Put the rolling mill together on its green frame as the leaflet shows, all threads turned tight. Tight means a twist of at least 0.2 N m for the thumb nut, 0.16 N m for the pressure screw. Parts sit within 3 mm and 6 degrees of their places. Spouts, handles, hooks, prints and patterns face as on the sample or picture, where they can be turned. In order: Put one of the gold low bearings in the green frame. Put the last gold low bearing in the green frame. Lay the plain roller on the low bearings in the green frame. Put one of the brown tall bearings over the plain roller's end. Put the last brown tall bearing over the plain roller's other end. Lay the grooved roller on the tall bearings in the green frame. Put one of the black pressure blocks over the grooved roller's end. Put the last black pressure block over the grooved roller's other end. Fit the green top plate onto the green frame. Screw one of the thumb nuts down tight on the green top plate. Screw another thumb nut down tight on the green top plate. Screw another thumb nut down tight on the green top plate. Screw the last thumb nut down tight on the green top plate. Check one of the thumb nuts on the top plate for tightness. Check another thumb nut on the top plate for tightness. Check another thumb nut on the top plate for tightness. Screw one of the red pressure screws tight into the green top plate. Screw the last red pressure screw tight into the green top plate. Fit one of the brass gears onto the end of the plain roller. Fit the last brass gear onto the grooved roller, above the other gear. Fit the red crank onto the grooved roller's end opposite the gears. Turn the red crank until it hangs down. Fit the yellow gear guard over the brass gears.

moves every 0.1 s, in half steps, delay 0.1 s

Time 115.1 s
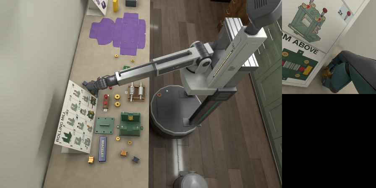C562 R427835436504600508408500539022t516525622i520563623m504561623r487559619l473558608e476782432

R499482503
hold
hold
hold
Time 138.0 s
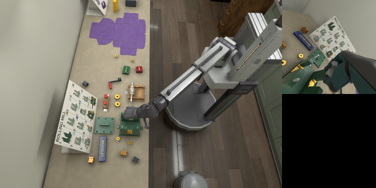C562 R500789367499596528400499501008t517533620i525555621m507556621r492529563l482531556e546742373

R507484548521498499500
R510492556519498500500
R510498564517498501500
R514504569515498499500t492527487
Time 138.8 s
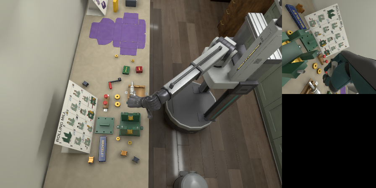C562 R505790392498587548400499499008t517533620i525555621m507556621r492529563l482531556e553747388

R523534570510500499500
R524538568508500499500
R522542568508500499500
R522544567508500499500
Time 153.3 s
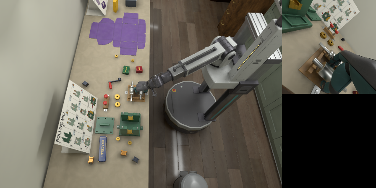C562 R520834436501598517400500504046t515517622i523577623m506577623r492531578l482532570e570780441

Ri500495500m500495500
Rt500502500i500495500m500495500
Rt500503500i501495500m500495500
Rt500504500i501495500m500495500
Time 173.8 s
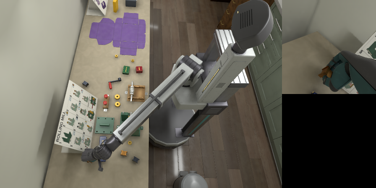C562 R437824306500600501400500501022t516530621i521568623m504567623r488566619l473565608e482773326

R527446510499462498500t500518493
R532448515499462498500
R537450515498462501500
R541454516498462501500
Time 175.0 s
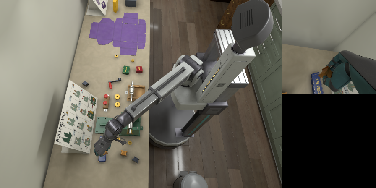C562 R463798314499600501433500426022t516530621i521568623m504567623r488566619l473565608e498750352

R550466517499462498500
R550468517499462498500t499518493m501491497
R549468520499460498500
R549466520502460499500
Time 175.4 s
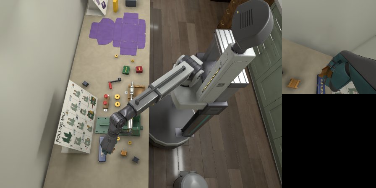C562 R474791317499600500457500410022t515530621i521568623m504567623r488566619l473565608e502745359

R551468519502462499500
R550468517499462498500
R548470518499462498500
R546470519501464497500
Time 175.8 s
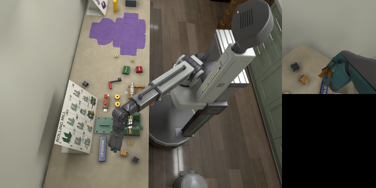C562 R485785320499600500484500401022t515530621i521568623m504567623r488566619l473565608e505739364

R537476515501472497500
R525484511501480497500
R510492505
R501496504500496500500
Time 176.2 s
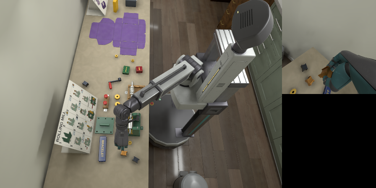C562 R493781323499600500503500400022t515530621i521568623m504567623r488566619l473565608e507736366

hold
hold
B500499500
B497492500
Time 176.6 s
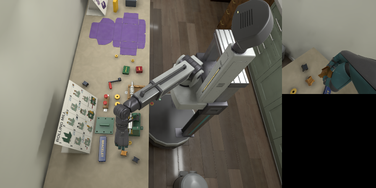C562 R493781323499600500503500400022t515530621i521568623m504567623r488566619l473565608e507735366

B493479500
R500494506 B489465500
B486455499
B484452499
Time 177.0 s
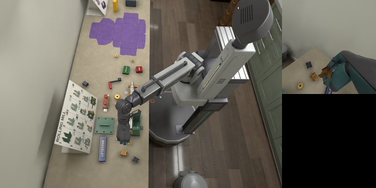C562 R496781333499600500503500400022t515530621i521568623m504567623r488566619l473565608e510735375

B485454500
B488463500
B492476500
hold
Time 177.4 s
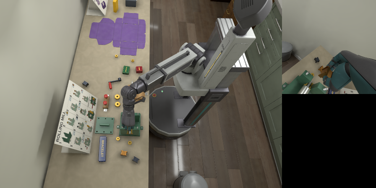C562 R501780352499600500503500400022t515530621i521568623m504567623r488566619l473565608e515735393

hold
hold
hold
hold
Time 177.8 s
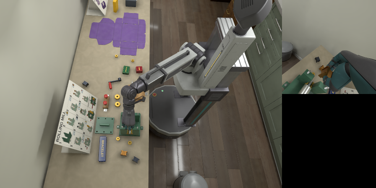C562 R501781351499600500503501400022t515530621i521568623m504567623r488566619l473565608e516735395

hold
hold
hold
R498526501t501518493i500490498
R498550501499500498500
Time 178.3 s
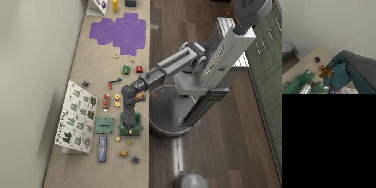C562 R502781352499600500503500400022t515530621i521568623m504567623r488566619l473565608e516735396

R498540501
hold
hold
R499498503
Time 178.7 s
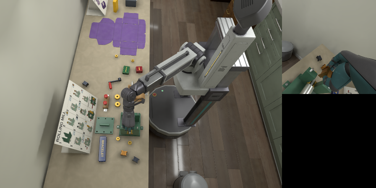C562 R502788352500600500503500400022t515530621i521568623m504567623r488566619l473565608e516742395

hold
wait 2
R497506505501500502500
R498514507
R498518507501500504500
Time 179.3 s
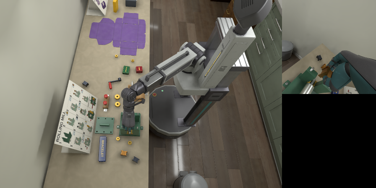C562 R501789352499600501503501400022t515530621i521568623m504567623r488566619l473565608e516742396

R498516507501500504500
R497514505
R499514503
R499516503
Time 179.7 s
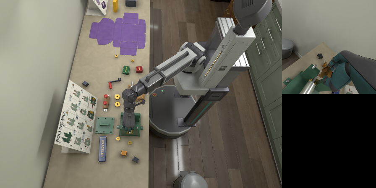C562 R501793353497600501503501400022t515530621i521568623m504567623r488566619l473565608e517745396

R499522503
R497532503
R498542501
R498552501
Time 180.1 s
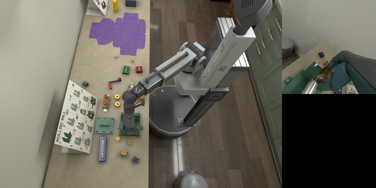C562 R501799353497600501503501400022t515530621i521568623m504567623r488566619l473565608e517750396

R499556503
R499554503
R499544503
R499528503
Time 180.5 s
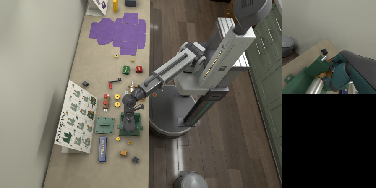C562 R501811353498600501503501400022t515530621i521568623m504567623r488566619l473565608e517760396

R499514503
hold
hold
R498498501
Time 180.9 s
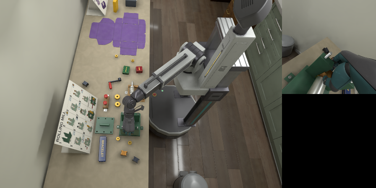C562 R501814353497600501503501400022t515530621i521568623m504567623r488566619l473565608e517763396

hold
R499500503t501514495i500493498m500492497
R499498503t500505499i500498500m500497499r500499500
R497496503t500499500i500501500m500501500r500501500
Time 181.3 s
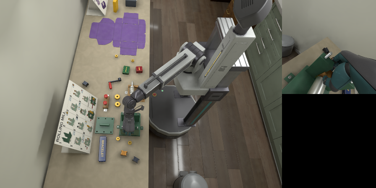C562 R501815353497600501503501400022t515530621i521568623m504567623r488566619l473565608e517763396

Rl500501500
R499496503i500501500m500501500r500502500l500502500
R499492503t500500499i500501500m500501500l500502500
R498482501t500497500i500503500m500503500r500503500l500504500
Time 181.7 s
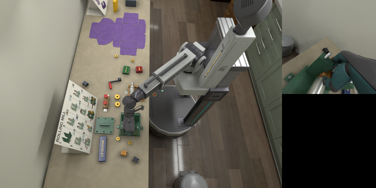C562 R501814353497600501503501400026t515528621i521570623m504569623r488568619l473566608e517763396

R498462501t500496500i500503500m500503500r500504500l500504500
R498440501t500495501m500503500l500505500
R498424501r500502500l501504500
R496414495t500497501i500501500m500502500r500502500l500504500
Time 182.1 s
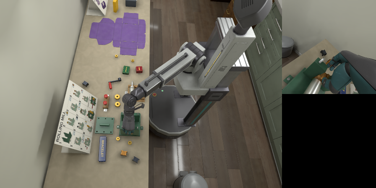C562 R501805353497600501503501400033t515524621i521573623m504572623r487572619l473571608e517757396

R492422475502504499500t500495500i500504500m500505500r500505500l500507499
R486442452506508498500t500495500
R480476427508510498500
R475510411508512498500
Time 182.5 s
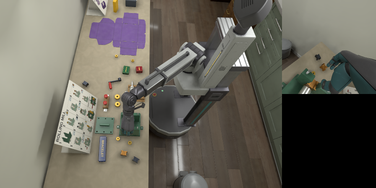C562 R500790345498600504499504400043t515519622i521577623m504577623r487577619l473578607e516743390

R474538408506512500500l500501500
R476558413506512500500
R479574425506514498500
R481586437506514498500
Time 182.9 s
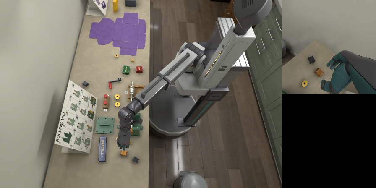C562 R494799326500599510491510401044t515518622i521577623m504577623r487577619l473579607e511747370

R486592452506512498500
R489592466506510498500
R494572481504508499500
R498548492502506499500
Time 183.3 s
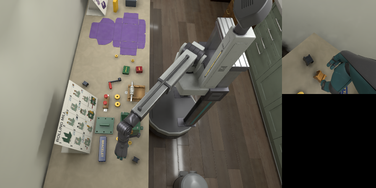C562 R492818317503599515483515403044t515518622i521577623m504577623r487577619l473579607e508762357

R498524501502504499500
hold
hold
hold
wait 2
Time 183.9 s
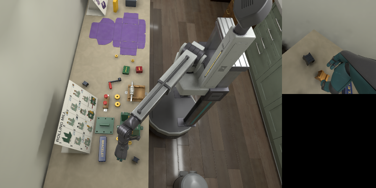C562 R492823316504599516480517403044t515518622i521577623m504577623r487577619l473579607e508767355

hold
hold
R496498501
hold
R499498503
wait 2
R498506501
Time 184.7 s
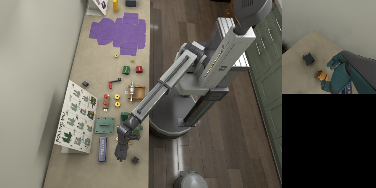C562 R492822316504599516480517403044t515518622i521577623m504577623r487577619l473579607e508767355

R498514501498500501500
R499524503499498503500
R497534505t500502500i500498500m500497500r500499500l500498500
R497536505t500501500m500498500r500496500l500496501
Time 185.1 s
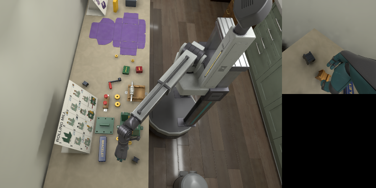C562 R492826316502599516481516403044t515518622i521577623m504577623r487577619l473579607e508770355

R497530505t500507499i500497500m500498499
R499520504t500501500i500499500m500498500r500500501
R499512503m500499500r500499500
Rt501508499i500495500m500497500r500499500
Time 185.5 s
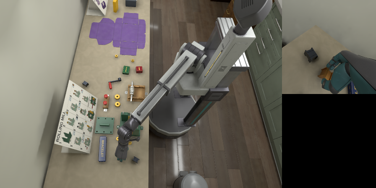C562 R492832317502599516481516403038t515522622i521574623m504574623r487575620l472575608e509775356

Rt500500501i500499500m500499500
R499500503t500502500i500499500m500498500r500497500l500498500
Rt500508498i500496499m500497499r500495500l500495500
Rt501518495i500490499m500494499r500494500l500494500
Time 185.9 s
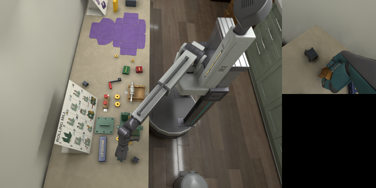C562 R492833317502599516481516403033t515524622i521572623m504572623r487572619l473574608e509776356

Rt502521493i500489498m500493498
Rt502516494i499491498
Rt502516494i499488497m500494498r500497499l500497500
R498498501t501516495m500494499r500496499
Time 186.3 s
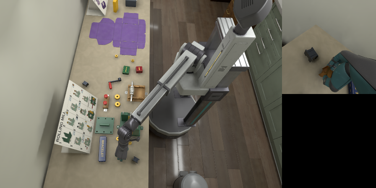C562 R492833317502599516481516403023t516531620i521569622m504569622r487568619l472569608e509776356

R498490501
R499482503t501516494i500488498r500498500
R499474503t501518493i500487497m500493498l500499500
R499474503
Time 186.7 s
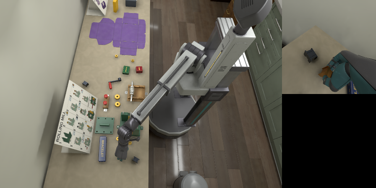C562 R492830317502599516481516403023t516531621i521569623m504568623r487567619l472566608e509775356

R499480503
Ri500487497m501493498r501497499l500499500
hold
hold
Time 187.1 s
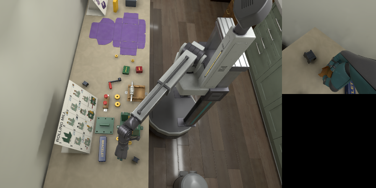C562 R492828317502599516481516403022t516531621i521568622m504568623r488566619l472565608e509772356

R498482501500498500500
R497462503500496500500
R490436508500492500500
R485416513499490498500
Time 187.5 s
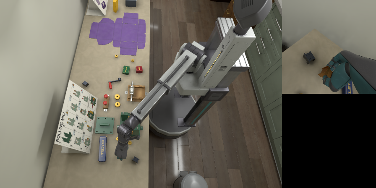C562 R491823317502599516483516403022t516531621i521568622m504568623r488566619l472565608e508769356

R478404518499488498500
R471400522499486498500
R464402526500486500500
R463404529500486500500
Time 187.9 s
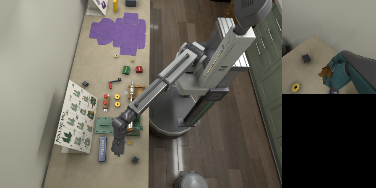C562 R486803321501599516492516402022t516531621i521568622m504568623r488566619l472565608e503752358

R463408529500486500500
R463416529499488498500
R471436522499492498500
R480456517500494500500
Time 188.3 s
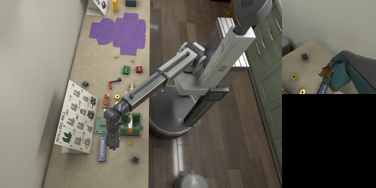C562 R479784326500599515501515401022t516531621i521568622m504568623r488566619l472565608e494736363

R490478509
Rt500518493r500499500
hold
hold
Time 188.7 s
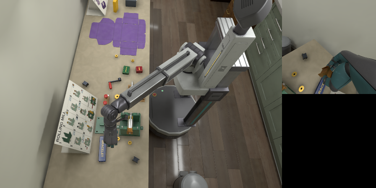C562 R478781328500599515503515401022t516531621i521568622m504568623r488567619l472565608e491731364

hold
Rr500497499 B500499500
B497494500
B491484500
